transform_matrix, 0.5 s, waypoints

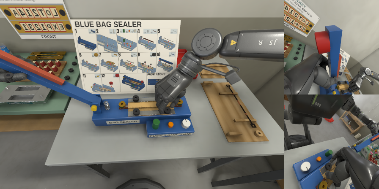R 397 -114 86, 0 0 -100, -49 87 0, 19, tips 15 23 124, 15 70 125, 6 44 74, -10 41 65, -21 39 60. L 433 270 242, -3 -99 -17, -100 3 0, 16, tips 15 -24 124, 15 -66 126, 6 -45 62, -10 -43 55, -22 -41 51. Base. Head -4 40. Camera 168 -4 446, 63 -6 -77, -7 -100 1
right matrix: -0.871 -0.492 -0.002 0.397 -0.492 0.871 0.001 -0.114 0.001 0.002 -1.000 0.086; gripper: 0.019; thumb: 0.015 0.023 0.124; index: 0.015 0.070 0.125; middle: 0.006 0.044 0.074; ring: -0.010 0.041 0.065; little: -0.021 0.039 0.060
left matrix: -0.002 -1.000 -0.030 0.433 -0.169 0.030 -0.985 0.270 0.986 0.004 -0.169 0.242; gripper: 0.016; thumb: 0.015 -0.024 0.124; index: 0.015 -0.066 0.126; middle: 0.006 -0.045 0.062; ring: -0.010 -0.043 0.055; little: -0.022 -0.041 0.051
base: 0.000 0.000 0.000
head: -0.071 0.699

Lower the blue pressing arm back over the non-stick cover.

right matrix: -0.871 -0.492 -0.003 0.396 -0.492 0.871 0.002 -0.114 0.001 0.003 -1.000 0.087; index: 0.014 0.071 0.126; ring: -0.010 0.040 0.066
left matrix: -0.003 -1.000 -0.030 0.432 -0.170 0.030 -0.985 0.270 0.986 0.002 -0.170 0.243; gripper: 0.001; thumb: 0.017 -0.039 0.121; index: 0.017 -0.051 0.122; little: -0.021 -0.041 0.051
